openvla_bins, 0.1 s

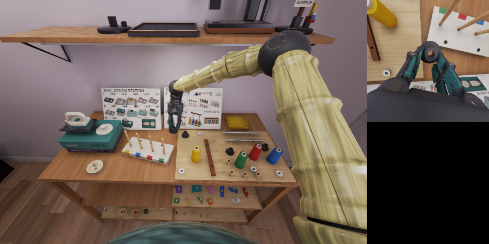R -54 22 861, -8 88 46, -94 -22 25, 33. Base. Camera 742, 0 -75 -66

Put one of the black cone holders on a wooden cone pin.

110 126 123 128 134 133 47 128 128 128
